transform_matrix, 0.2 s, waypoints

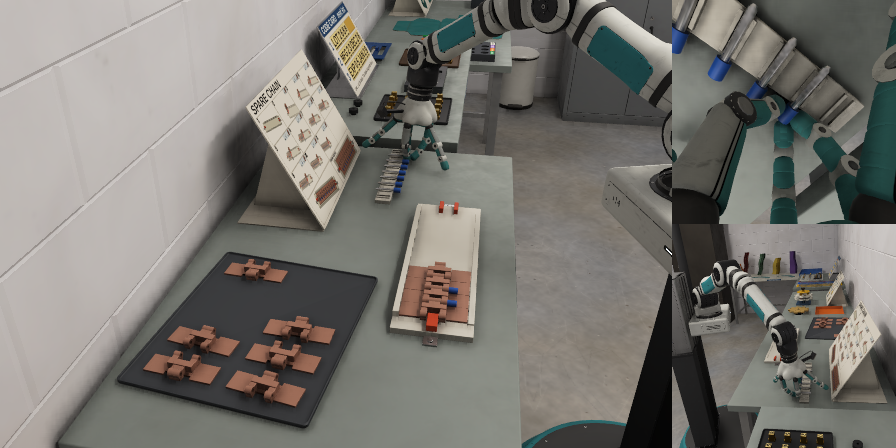R 415 -599 17, 12 4 -99, -58 -81 -11, 9, tips 0 -12 148, 108 -35 134, 8 11 147, -7 10 147, -108 -35 133. Base. Camera 764 912 703, -9 -86 -50, -99 11 -2
matrix: 0.806 -0.578 0.125 0.415 -0.587 -0.808 0.044 -0.599 0.075 -0.109 -0.991 0.017; gripper: 0.009; thumb: 0.000 -0.012 0.148; index: 0.108 -0.035 0.134; middle: 0.008 0.011 0.147; ring: -0.007 0.010 0.147; little: -0.108 -0.035 0.133
base: 0.000 0.000 0.000

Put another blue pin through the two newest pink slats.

matrix: 0.806 -0.578 0.125 0.415 -0.587 -0.809 0.043 -0.599 0.076 -0.108 -0.991 0.033; gripper: 0.000; thumb: 0.000 -0.009 0.146; index: 0.110 -0.036 0.131; middle: 0.006 0.008 0.146; ring: -0.005 0.008 0.146; little: -0.107 -0.035 0.134
